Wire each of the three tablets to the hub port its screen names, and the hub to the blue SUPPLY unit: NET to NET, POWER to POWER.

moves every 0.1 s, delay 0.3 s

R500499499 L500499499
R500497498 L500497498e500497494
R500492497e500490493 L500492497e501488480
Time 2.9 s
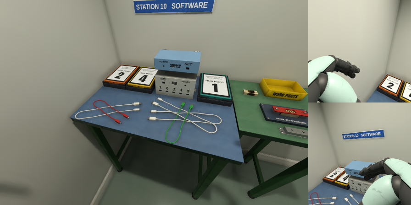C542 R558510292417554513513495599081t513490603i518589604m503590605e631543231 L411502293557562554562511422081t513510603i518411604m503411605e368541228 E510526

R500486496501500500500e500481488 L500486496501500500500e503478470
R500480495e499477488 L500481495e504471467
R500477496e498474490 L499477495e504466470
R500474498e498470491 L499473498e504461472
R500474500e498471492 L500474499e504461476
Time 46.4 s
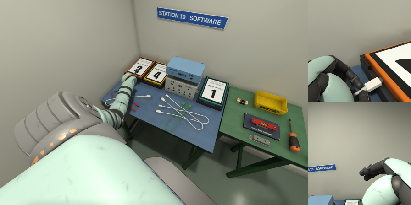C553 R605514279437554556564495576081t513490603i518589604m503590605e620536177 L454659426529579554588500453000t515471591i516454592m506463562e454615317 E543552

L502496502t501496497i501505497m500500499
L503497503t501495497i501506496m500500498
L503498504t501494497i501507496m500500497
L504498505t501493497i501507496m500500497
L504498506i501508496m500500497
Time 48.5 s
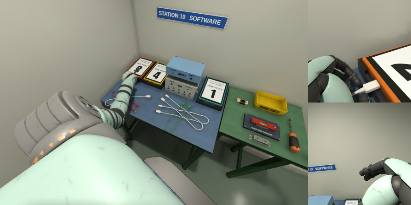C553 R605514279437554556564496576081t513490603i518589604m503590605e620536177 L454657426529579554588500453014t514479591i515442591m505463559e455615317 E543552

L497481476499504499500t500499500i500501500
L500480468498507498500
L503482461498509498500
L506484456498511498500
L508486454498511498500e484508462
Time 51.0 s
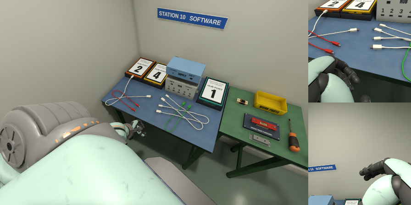C553 R605514279437554556564495576081t513490603i518589604m503590605e621537178 L487650314559580489518474405014t514479590i514442591m505463562e415603243 E543552

L514520469496509500500e492499508
L510518477498506500500
L507515484499503500500
L504508491
L501502497
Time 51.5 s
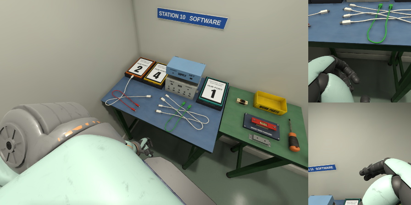C553 R605514279437554556564495576081t513490603i518589604m503590605e621537178 L496660295555580476502469405014t514479590i514442591m505463562e413601241 E543552

hold
hold
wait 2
L499499502
L499500503
hold
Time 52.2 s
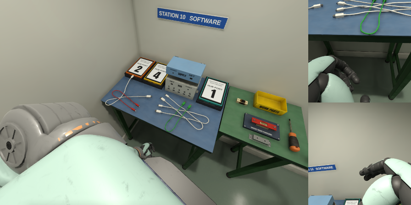C553 R605514279437554556564495576081t513490603i518589604m503590605e621537178 L497662293555580475501469405014t514479590i514442591m505463562e414602240 E543552

hold
hold
B501502503
B503507510
B505514521
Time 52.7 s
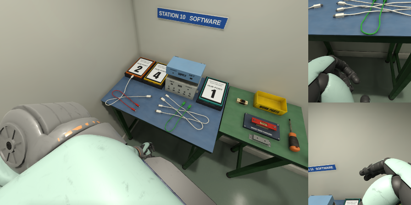C553 R605514279437554556564495576081t513490603i518589604m503590605e621537178 L497663294555580475501469405014t514479590i514442591m505463562e414602241 E543552

B507521533
B510528543
B512534552
B513540560
B514544567
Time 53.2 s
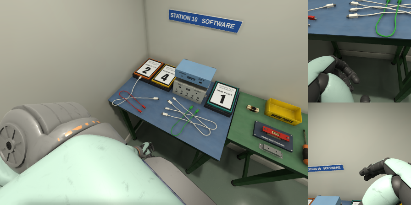C553 R605514280437554556564495576081t513490603i518589604m503590605e620536180 L496662295555580475501469405014t514479590i514442591m505463562e413602243 E543552

L499499500 B514547571
B515549574
B516550576
B516550576
B515550574
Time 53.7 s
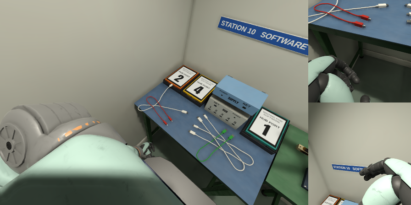C553 R605514280437554556564495576081t513490603i518589604m503590605e620537178 L497663294555580475501469405014t514479590i514442591m505463562e414602241 E543552

B514547570
B513543565
B512538558
B511532549
B509526540
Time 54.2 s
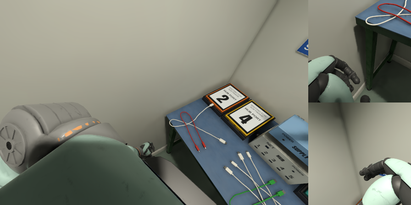C553 R605514279437554556564496576081t513490603i518589604m503590605e620536171 L497663293555579474501468405014t514479590i514442591m505463562e415602239 E543552

B507520530
B505513519
B502505508
hold
hold
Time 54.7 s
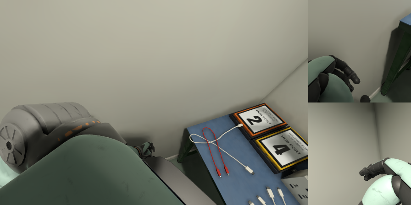C553 R605514279437554556564496576081t513490603i518589604m503590605e621536176 L497663293555579474501468405014t514479590i514442591m505463562e415602239 E543552

hold
hold
hold
E499500
E488500
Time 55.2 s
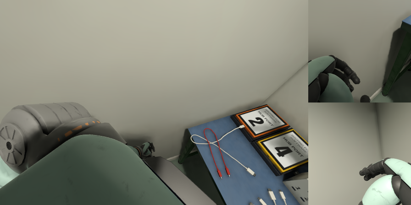C553 R605514279437554556564495576081t513490603i518589604m503590605e620537179 L497662294555580475501469405014t514479590i514442591m505463562e414602241 E543552

E465500
E435500
E405500
E378500
E359500
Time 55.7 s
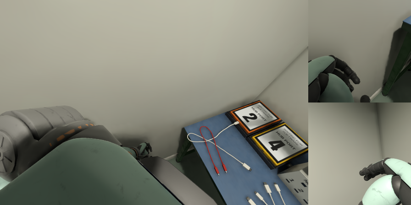C553 R599514292431554548554495584081t513490603i518589604m503590605e627537193 L490662293558580482513469406014t514479590i514442591m505463562e414602230 E536552

E347500
E344500
E350500
E365500
E387500
